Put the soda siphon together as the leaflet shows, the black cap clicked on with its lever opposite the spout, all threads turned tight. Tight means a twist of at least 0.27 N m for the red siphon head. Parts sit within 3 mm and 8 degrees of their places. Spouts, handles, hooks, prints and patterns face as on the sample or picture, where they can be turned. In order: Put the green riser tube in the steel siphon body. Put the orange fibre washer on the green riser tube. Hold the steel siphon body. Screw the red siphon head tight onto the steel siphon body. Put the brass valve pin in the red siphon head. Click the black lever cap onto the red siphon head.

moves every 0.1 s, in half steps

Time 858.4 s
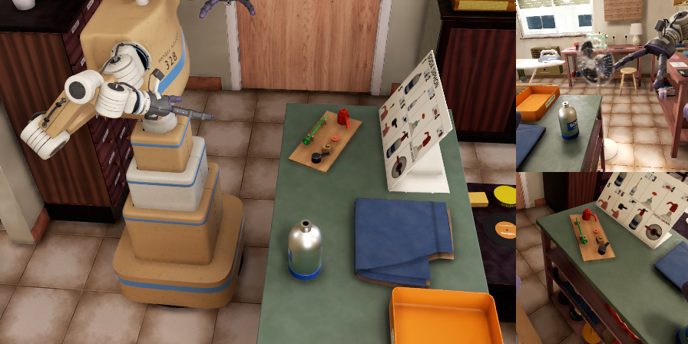C545 R448735556571550550565484425126t500426646i500574647e356736532 L468713642504507400400502497126t500575646i500426647e482741751

R497496504 L497498504
R497492504e493488503 L497492504
R497480504e486470509 L497480504e498482501
R496464502e481450511 L497464504e497466504
R498450501e483436510 L497452504e496450502
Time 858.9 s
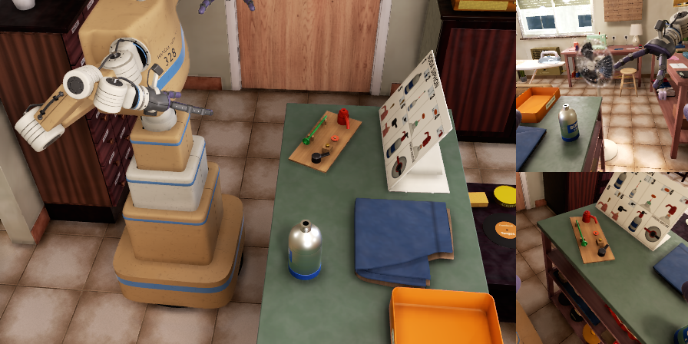C545 R448730556570550550565484425126t500426646i500574647e354730533 L468708642504507400400502497126t500575646i500426647e482738751

R499438503e488430508 L497440504e498442501
R499444503e492440506 L497446504e497448499
R497458504e494452505 L498456501e498460501
R497458504e492452506 L498458501e498460501
R499456503e494450505 L499456503e498458501
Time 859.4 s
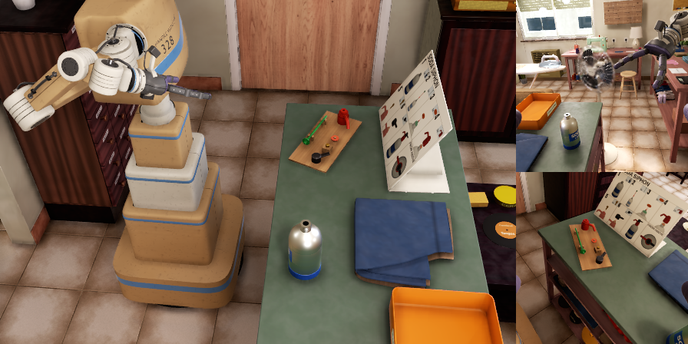C545 R448717556570550550565484425126t500426646i500574647e351715535 L468696641503507400400502497126t500575646i500426647e481725752

R499460503e494454505 L497460504e497464504
R497462504e494456505 L497464504e499466503
R497466504e492456506 L497468504e498470501
R496480502e490464507 L497480504e497482504
hold
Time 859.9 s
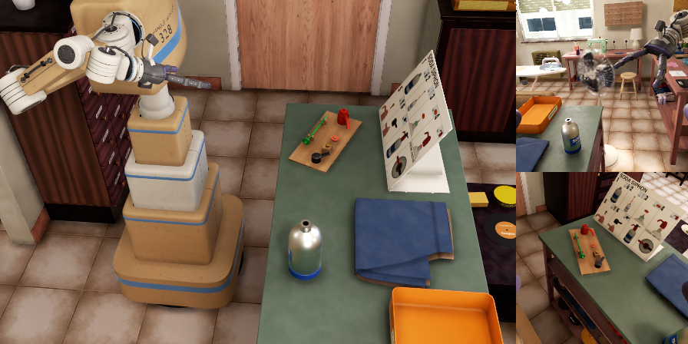C545 R448711556570550550565484425126t500426646i500574647e349704537 L468689642504507400400502497126t500575646i500426647e481716752

hold
hold
hold
hold
B501497498
B504491494
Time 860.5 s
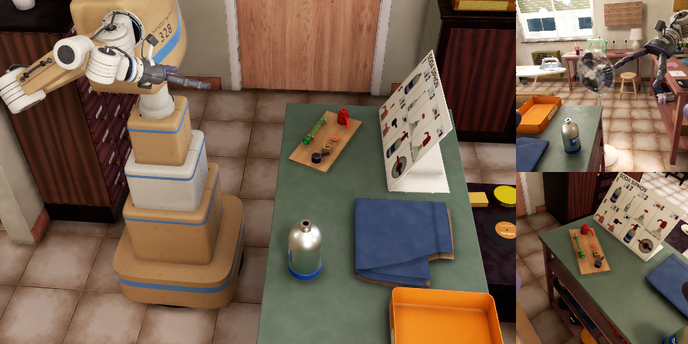C545 R448711556571550550564484425126t500426646i500574647e349704537 L468689642503507400400502497126t500575646i500426647e481716752

B508482489
L500498496 B511474483
B515466478
R498498496 B518459473
B520451468
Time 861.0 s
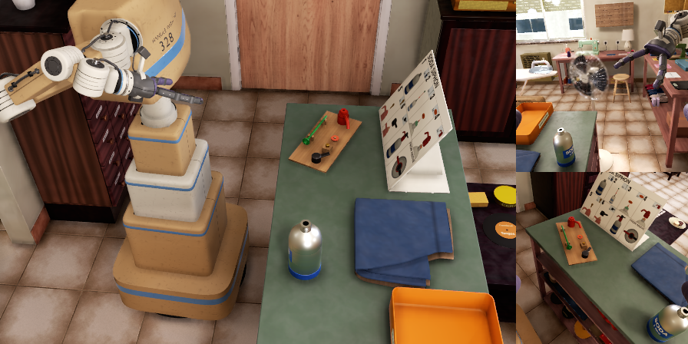C545 R445711538574550546560484421126t500426646i500574647e345703525 L471689623497507400400502503126t500575646i500426647e491716732

B522445464
B524441462
B526437459
B527434457
B528432456
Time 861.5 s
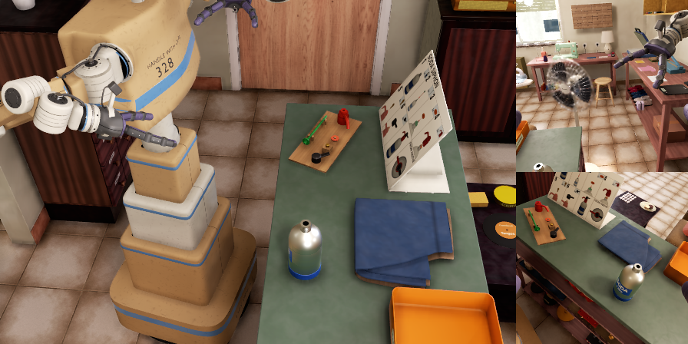C545 R435710500579550535548484414126t500426646i500574647e334703501 L472689580483507402401502517126t500575646i500426647e507716686

B528431456
B528431456
B527433457
B527434457
B525437459
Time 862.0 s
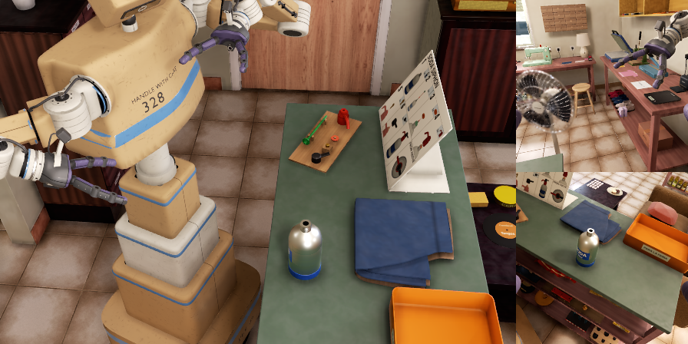C545 R417710460584550522534484407126t500426646i500574647e317704477 L466689533468507406405502532126t500575646i500426647e517716632

B523443463
B521449467
B519454470
B516460474
B513468479
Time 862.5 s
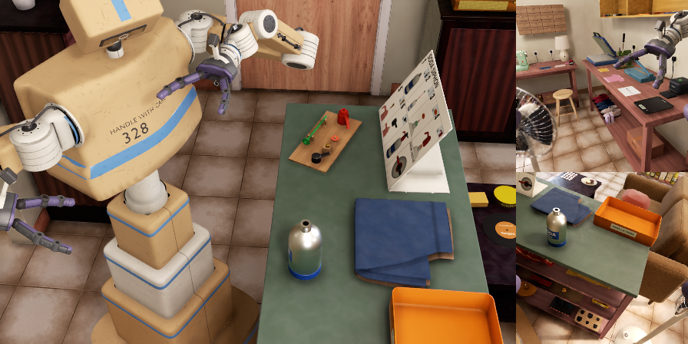C545 R400711432586550512523484404126t500426646i500574647e303704461 L457689499457507410410502543126t500575646i500426647e519716592

B511476484
B507486490
B503494496
hold
hold
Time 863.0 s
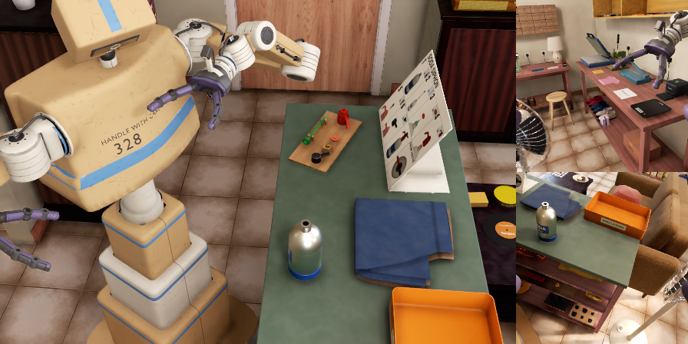C545 R395710425586550510520484403126t500426646i500574647e299704456 L454689490454507411411502546126t500575646i500426647e519716581

hold
hold
hold
hold
hold
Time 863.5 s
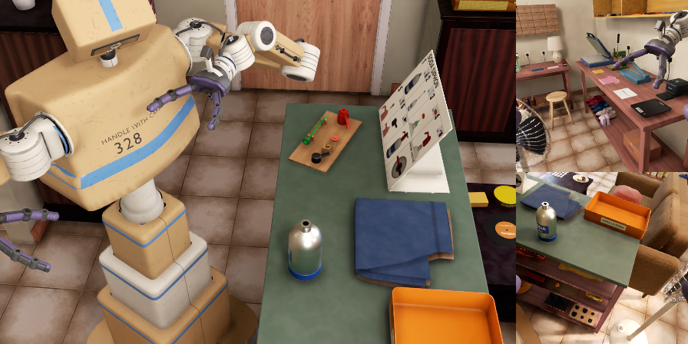C545 R395711425586550510520484403126t500426646i500574647e299703456 L454689489454507411411502546126t500575646i500426647e519716580

R509498505495494498500t500504500i500496500 L505504515501500502500t500496500i500505500
R518502505491486495500t500509502i500494502 L511514528505500506500t500488500i500512500
R522504505489482494500t500516504i500475505 L525526550516498519500t500488500i500512500
R523504507488482493500t500503499i500497499 L535538570528496531500t500490500i500511500
R530506508484476490500t500499498i500501498 L538542577539492546500t500493500i500511500
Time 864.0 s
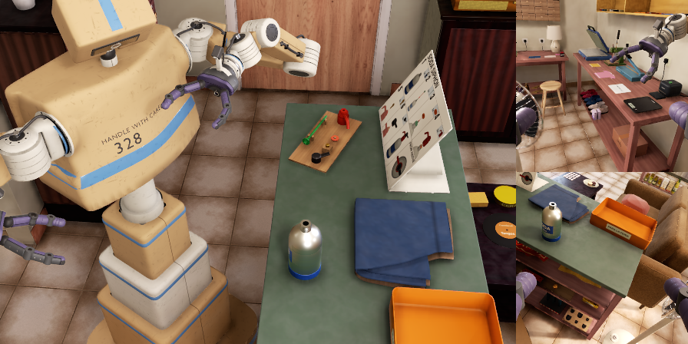C545 R399712425587548516530477407103t500438649i500558650e301704452 L459694498455511411411486544106t500562646i500439647e521719592

R540508510478470486500t500496497i500506496 L536542576549488559500t500495500i500511500
R549514510475466483500t500501500i500502499 L535540570554486563500t500495500i500511500
R553516510473464480500t500516502i500475502 L533538566554484563500t500494500i500511500
R557520513472462478500t500501500i500499500 L533540566554480563500t500493500i500511500
R556520516471464476500 L533538566553478561500t500492500i500511500e476482591
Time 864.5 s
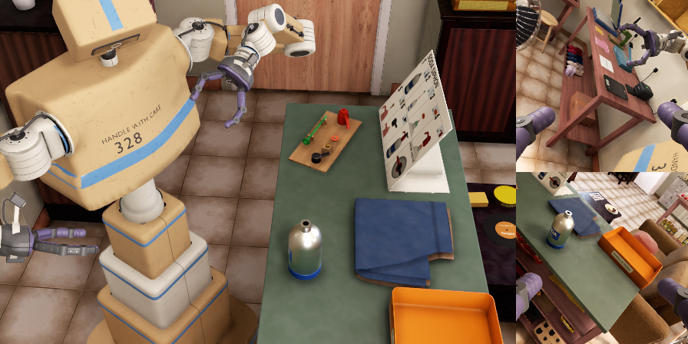C545 R412716427586540533550452428092t500443648i500552649e307705442 L468706515457527414431429513080t500552646i500456647e519719616

R557522518470466474500t500493498 L531538567552476560500t500492500i500505500e464458607
R558524519469468472500 L531538567552474560500t500492500i500504500e457456602
R558530521469468471500 L531538567552468560500t500492500e455464587
R558532524470470470500 L532540564551466558500t500497500i500501500
R558534524470474470500 L531540563550466556500t500494499i500515497
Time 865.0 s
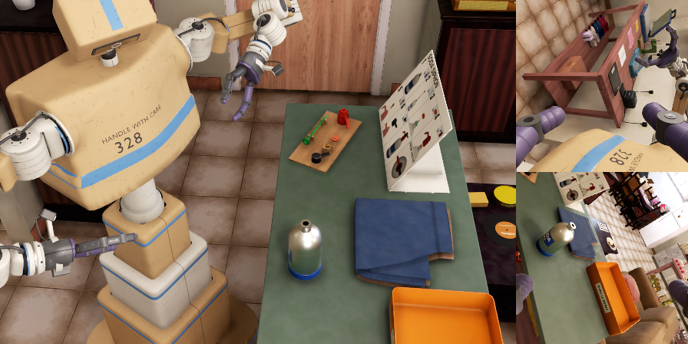C545 R427723432582530549552424460109t500436646i500563647e317706430 L477716532460543419479410462062t500541646i500462647e508710640

R558538526470474468500 L532540564550462556500t500497500i500501500
R556540525470478470500 L530540565550458554500t500490499i500512498
R553542528473480471500 L530542565550456554500t500499500i500494501
R548542528473482471500 L530542565546456551500t500501500
R549546530471484471500 L530542565548452551500
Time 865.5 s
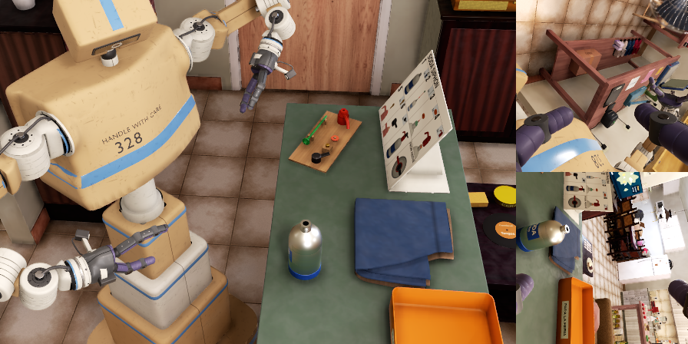C545 R441734439578522559534406491109t500436646i500563647e331709420 L486728548463558427539438431052t500535646i500467646e497705653

R545546530472486473500 L529542562546450547500
R543548531473488475500 L529542562546448547500
R541548532473490475500 L529542562545446545500
R542550533471490476500 L530544563545444545500
R538550535472490478500 L530546563544442541500
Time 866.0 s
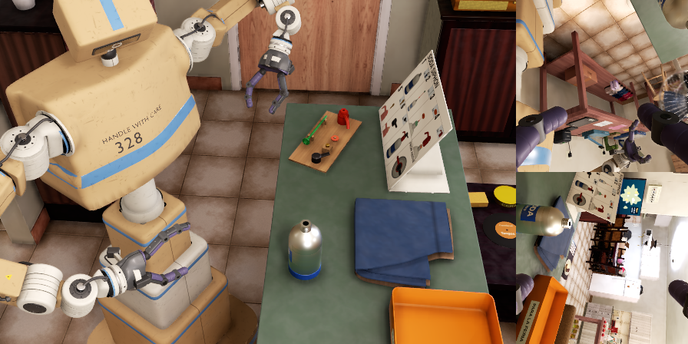C545 R452745446576520562513402515109t500436646i500563647e344716415 L493738562468570436581486443056t500537646i500464647e490701658

R536550534473492480500 L528544560542442538500
R536552534473492480500 L529546562542438538500
R533552533473492480500 L528544560540436534500
R531552534471494480500e551520496 L527544558539434532500
R532552536469494481500 L527546558539434531500
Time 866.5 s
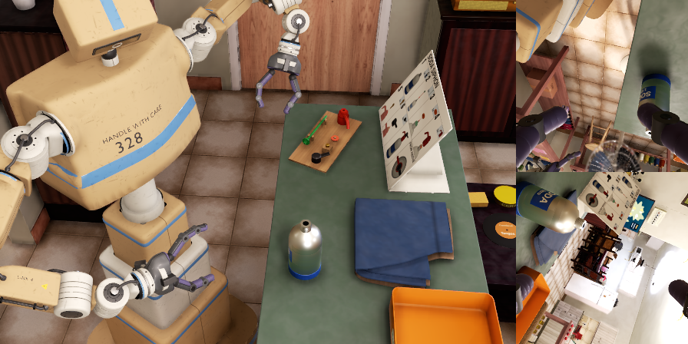C545 R463761455574521563491409541109t500436646i500563647e356722413 L502752580474582449595532504057t500537646i500464647e486698659

R531550534470494483500 L527546558538432529500e496478497
R530554537470494483500 L528548560537430527500e494468496
R528554536470494483500 L527548558535428523500e497476495
R529554537469494481500 L526548556534428522500e505492496
R530552537467494482500 L526548556533426520500
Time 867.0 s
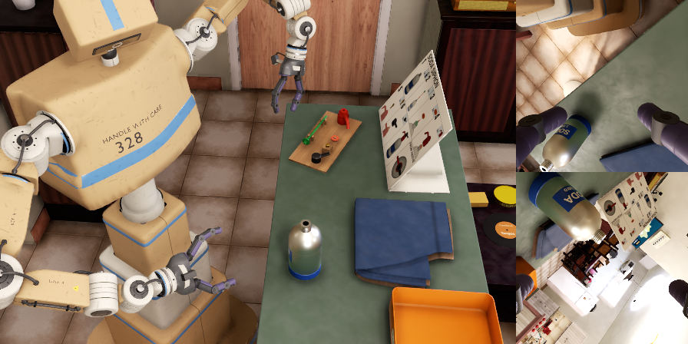C545 R471775464574526562475426562109t500436646i500563647e368729414 L511765594481591463562541567057t500537646i500464647e485693659

R531550538468496484500 L526552556533424518500
R531548538468496484500 L525552554531424514500
R532550540468496484500 L525552553530422512500
R534546539466498483500 L525552553527422510500
R537546542466500483500 L524554551526420508500
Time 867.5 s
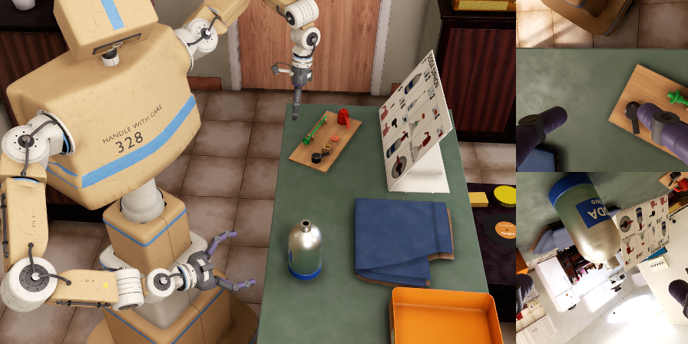C545 R480787473576532557464448577110t500436646i500563647e380737419 L517778607488596476505525597057t500537646i500464647e487695658

R537540542466500483500 L521556550527420505500
R540536543466502483500 L520558548526420503500
R544530543467504482500 L522560547524420500500
R545526545470506483500 L522564543521420497500
R543518544472508487500e551526543 L520576544518426496500
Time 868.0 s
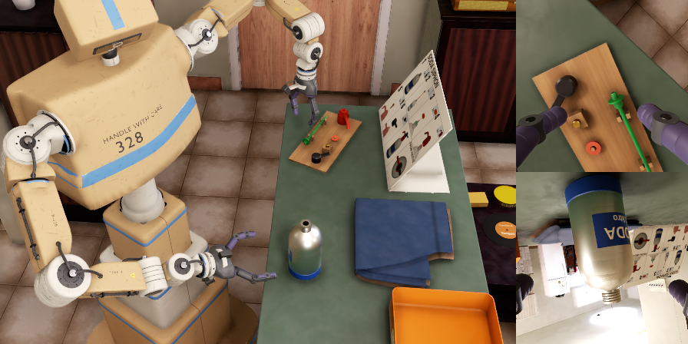C545 R493798485582535545459482589110t500436646i500563647e393746427 L525796622496600493434503575057t500537646i500464647e491700657

R538512540474508488500e545522541 L519584542515438495500
R531504529482508489500e536518534 L513576532511460495500
R521502521488508493500 L506560517505480496500
R511498515493506494500 L499534507
R507496510 L497518504
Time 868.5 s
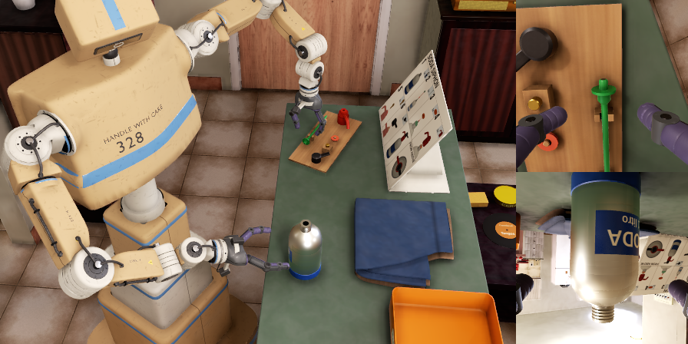C545 R501800492587535534464499593110t500436646i500563647e401750435 L529814629500600499413500550057t500537646i500464647e495709654

R503498505499502498500 L498506501
R501496502
hold
R497496499
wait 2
R496496500 L495494498
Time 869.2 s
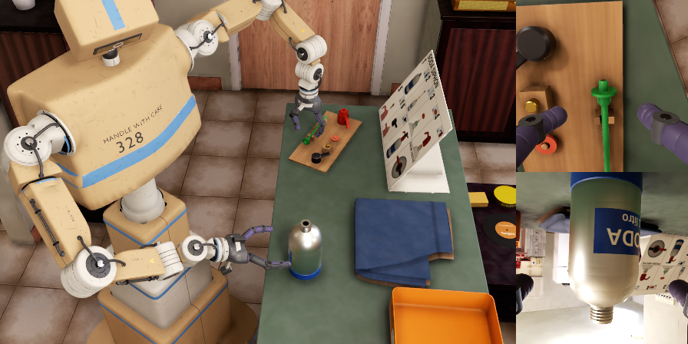C545 R501800493588534533465500593110t500436646i500563647e401751436 L529815629500600499414500550057t500537646i500464647e495710654

R495494498 L495492498
hold
hold
hold
L495510498t500495500i500505500
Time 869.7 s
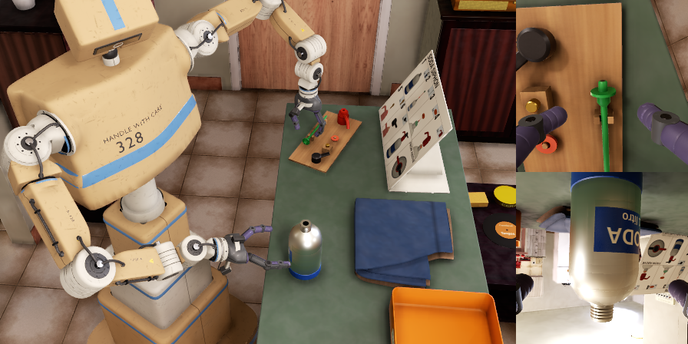C545 R501800492588534533465500593110t500436646i500563647e401751436 L529814629500600499414500550056t500537646i500464647e495709654

L492524497
L493534499t500495500i500505500
L495538498t500495500i500505500
L496532500502500499500t500495500i500505500
L496524500t500495500i500505500
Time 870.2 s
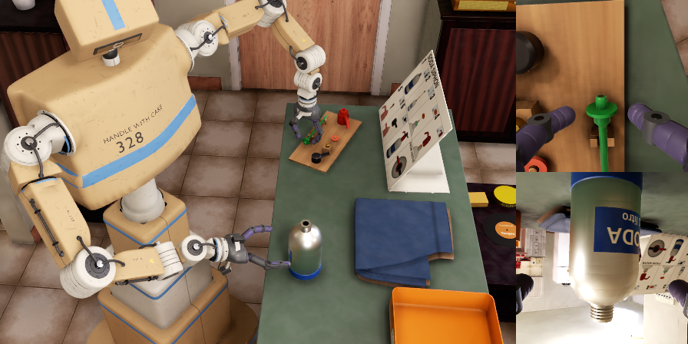C545 R501800492588534533465500593110t500436646i500563647e401751436 L528823628500600500414500550042t500529646i500471647e496715653

L496512500t500495500i500505500
L497506499t500495500i500505500
Lt500495500i500505500
Lt500495500i500505500
Lt500495500i500505500
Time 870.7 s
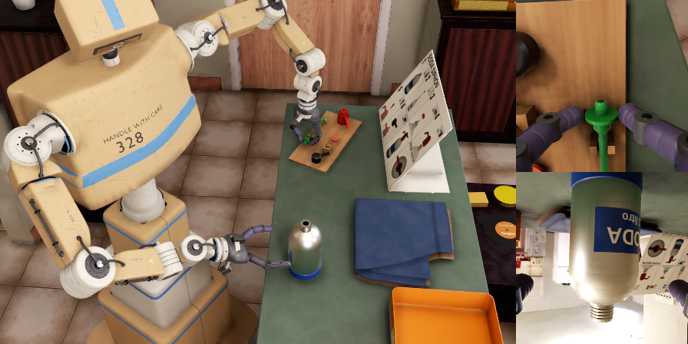C545 R501800492588534533465500593110t500436646i500563647e401751436 L528825628500600500414500550026t500521646i500478647e497716652

Lt500495500i500505500
Lt500499500i500502500
Lt500494498i500510497
Lt500488495i500519492
L497494499t500482492i500526488
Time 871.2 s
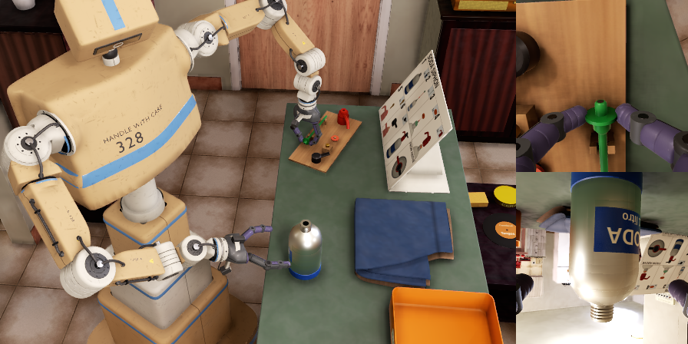C545 R501800492588534533465500593110t500436646i500563647e401751436 L528825628500600500414500550020t500518646i500481646e497716652

L497484499
L497468499500498500500
L495442494496498502500
L495422485490496502500
L495404471479492503500
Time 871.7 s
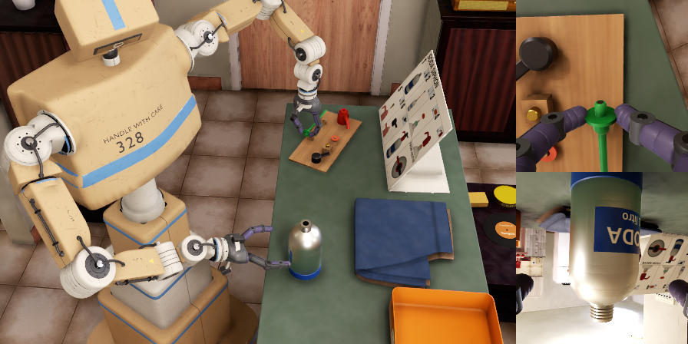C545 R501800492588534533464500593110t500436646i500563647e401751436 L528813626499600496412502548019t500518645i500482646e495709654

L497402455471490505500
L494402441465488505500
L494410430461486507500
L493414424460486505500
L494420417460486505500
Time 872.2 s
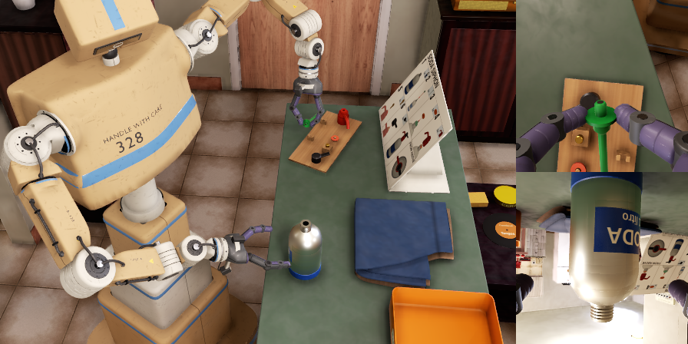C545 R501800492588534533465500593110t500436646i500563647e401751436 L527790609498594466407511536019t500518645i500482646e488696658

L493426413460488505500
L493430409461488507500
L494434406461486507500
L493436404460486505500
L491442405460486505500
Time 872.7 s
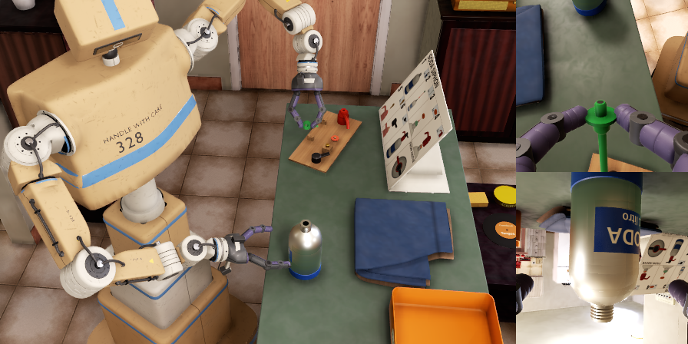C545 R501800492588534533464500593110t500436646i500563647e401751436 L525773585499578437403515521019t500518645i500482646e484694660

L492444402460486505500
L493446400460486505500
L493448400462488504500
L492450398462488504500
L490452394460486505500
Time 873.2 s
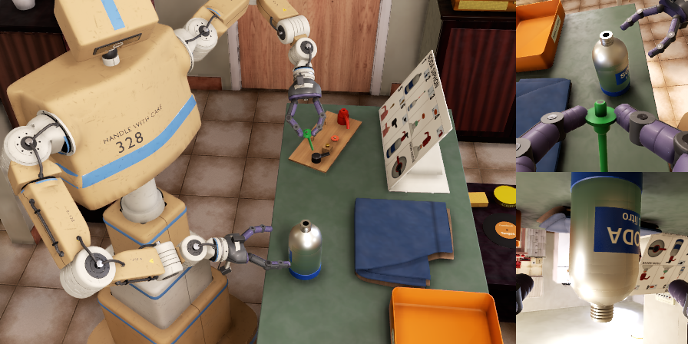C545 R501800492588534533465500593110t500436646i500563647e401751436 L524760558504553415401514505019t500518645i500482646e486699660

L491454396460484505500
L491458396462486504500
L491460391462486504500
L490462392462486504500
L490464392462484504500
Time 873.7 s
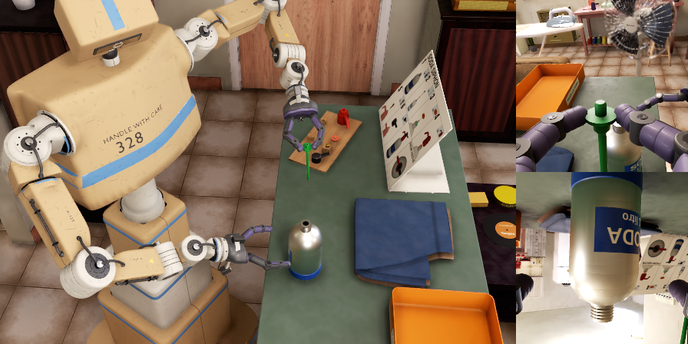C545 R501800492588534533465500594110t500436646i500563647e401751436 L522749531512524404401508489019t500518645i500482646e497712652

L491468391462484504500
L490474390465486505500e553590411
L491480391470488503500
L491488409480492500500
L493498433
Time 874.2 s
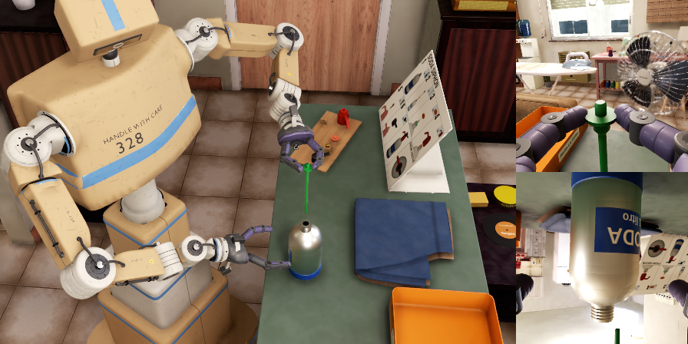C545 R501800492588534533465500593110t500436646i500563647e401751436 L521743507520501402402500480019t500518645i500482646e509733632

L495504460
L495504480
hold
hold
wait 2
L497498499
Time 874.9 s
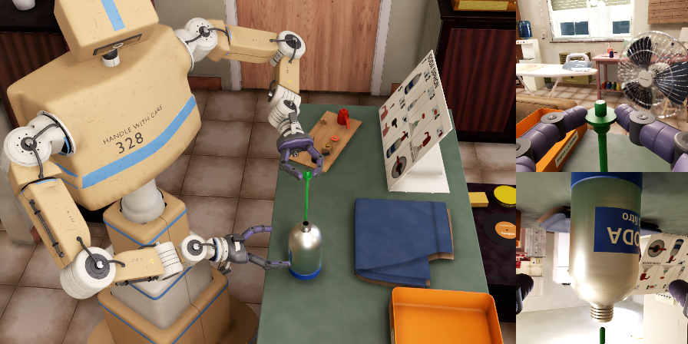C545 R501800492588534533465500593110t500436646i500563647e401751436 L520744502521500402402500479019t500518645i500482646e510736626

L496502497
L496510497
L496516497
L497520499
L497528499
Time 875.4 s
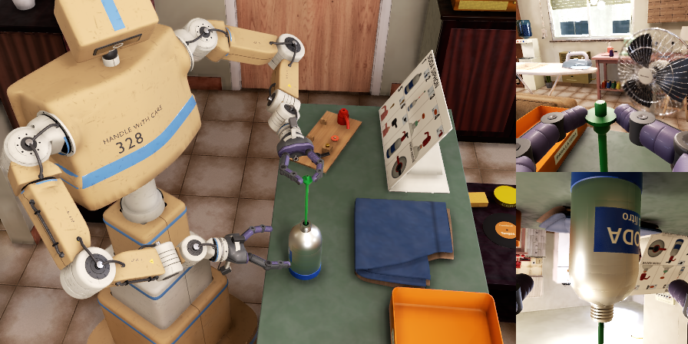C545 R501800492588534533464500593110t500436646i500563647e401751436 L520748501521500402402500479019t500518645i500482646e509738626

L497542499
L497558499
L497576499
L496588500
L496594500e483540477
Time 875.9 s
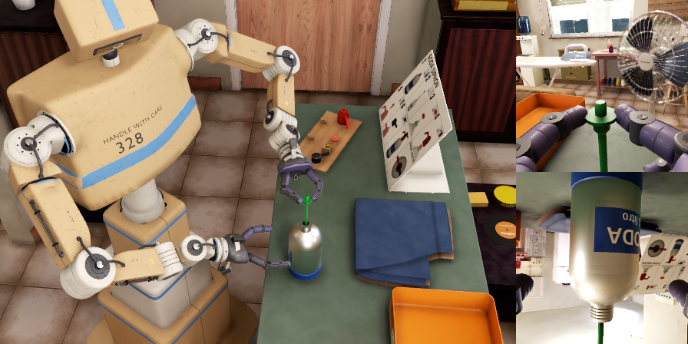C545 R501800492588534533465500593110t500436646i500563647e401751436 L520767501521500402402500479019t500518645i500482646e506746623

L496586500
L497572499
L496556502
L496536502
L498524501
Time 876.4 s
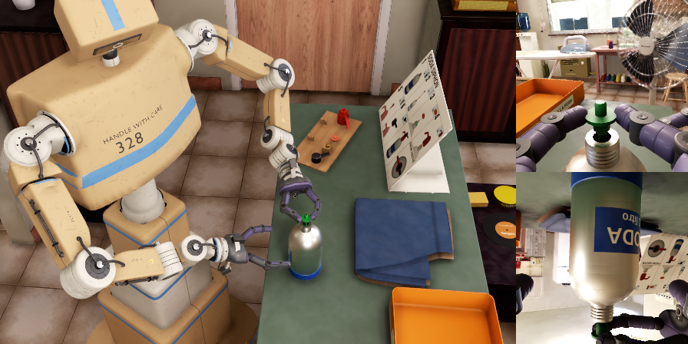C545 R501800492588534533465500593110t500436646i500563647e401751436 L520783501521500402402500479019t500518645i500482646e502754619

L497520499
L497516499
L497510499
hold
hold
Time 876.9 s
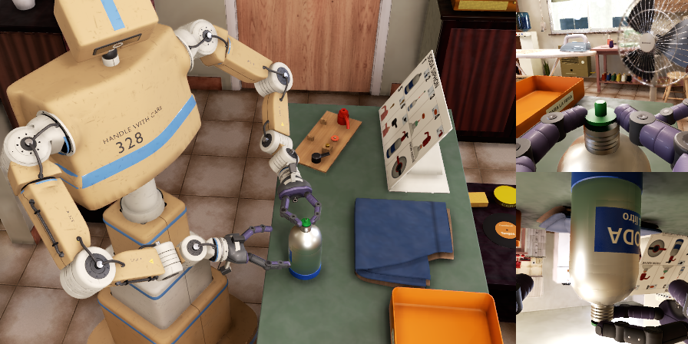C545 R501800492588534533465500593110t500436646i500563647e401751436 L520786501521500402402500479019t500518645i500482646e500756618

hold
L497500499i500524490
L497502499t500492497i500512496
Lt500501500i500500501
Lt500502500i500498500
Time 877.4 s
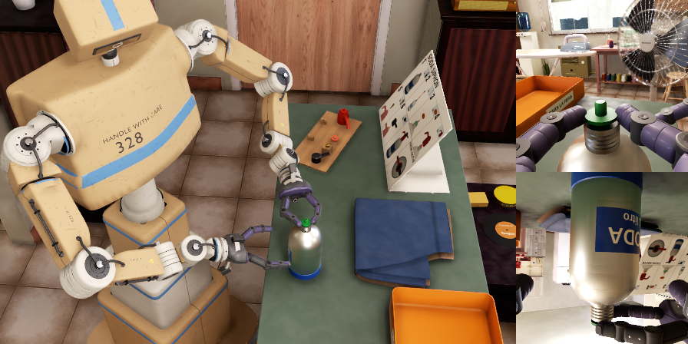C545 R501800492588534533465500593110t500436646i500563647e401751436 L520786501521500402402500479022t500519646i500480647e500756617

Lt500504500i500496500
L497496499t500512500i500489499
L498490501t500520500i500481499
L497478504t500515500i500485500
L497470508502500499500t500507500i500492500
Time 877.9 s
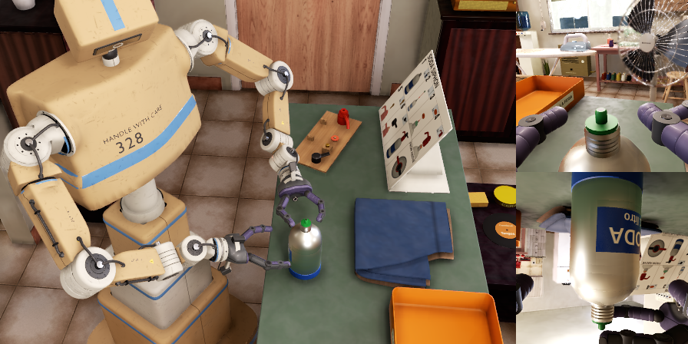C545 R501800492588534533464500593110t500436646i500563647e401751436 L520785501521501402402500479056t500537646i500464646e501755618

L503468536507504497500
L512474567514508491500
L517486589525514486500
L519496597534520482500
L518502600539522480500
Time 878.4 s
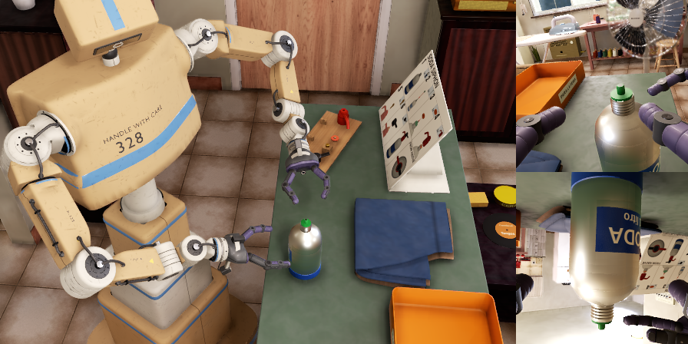C545 R501800492588534533464500593110t500436646i500563647e401751436 L524781518514515402401512488059t500538646i500463646e504740634

L518504600541522479500
L518506600542524476500
L519508597540524477500
L519512597543524478500
L519514597543522478500
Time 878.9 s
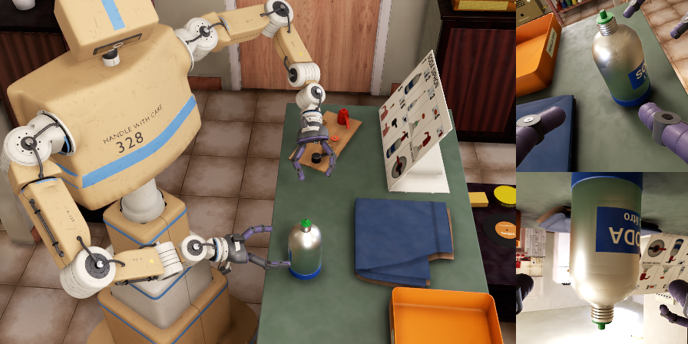C545 R501800492588534533464500593110t500436646i500563647e401751436 L529784544502547412406531515059t500538646i500463646e502720647

L519514597543522478500
L518514595543524478500
L518514595541524479500
L517516594541522479500
L518518595543522478500
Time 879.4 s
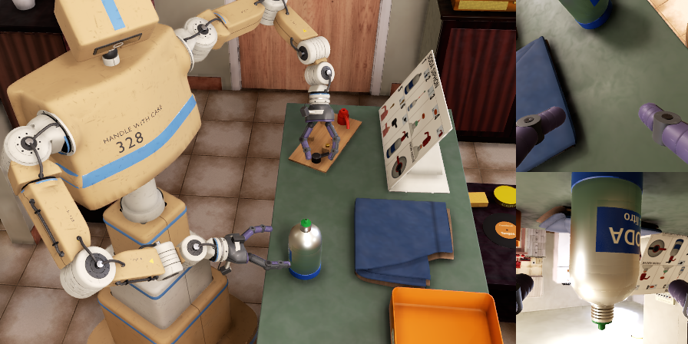C545 R501800492588534533464500593110t500436646i500563647e401751436 L535790572499577436420538547059t500538646i500463646e498712651

L516520592543522478500
L516522592543522478500
L517522594544522477500
L517524594543522478500
L517526594543524478500
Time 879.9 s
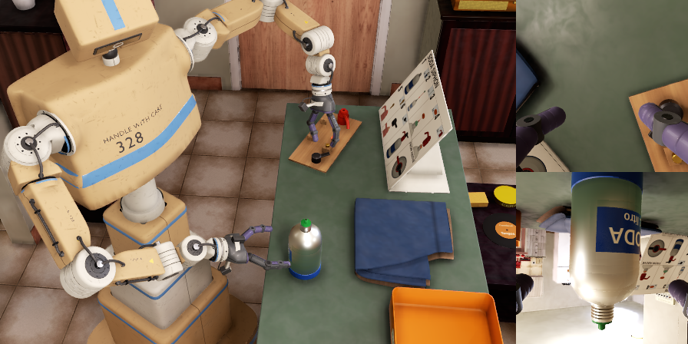C545 R501800492588534533464500593110t500436646i500563647e401751436 L540797596507594467439530573059t500538646i500463646e497710653

L516528592543524478500
L517530589543522478500
L516534587543520478500
L516536587543520478500
L518542586538520478500
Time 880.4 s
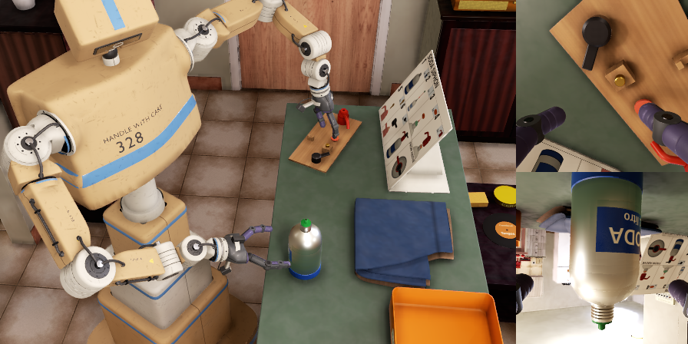C545 R501800492588534533464500593110t500436646i500563647e401751436 L546806620522597499459510591059t500538646i500463646e496710653

L520548586535518479500
L516546568525512486500
L512540545512506492500
L508528523505502496500
L502516508
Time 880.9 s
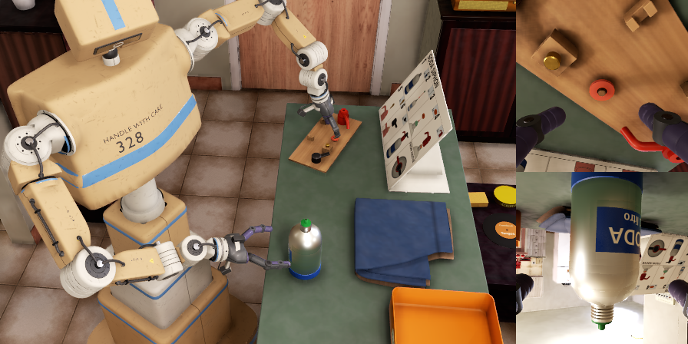C545 R501800492588534533464500593110t500436646i500563647e401751436 L550817633531594511467500594059t500538646i500463646e496713653

L499504503
hold
hold
hold
L502508499t500495500i500505500
L504520500
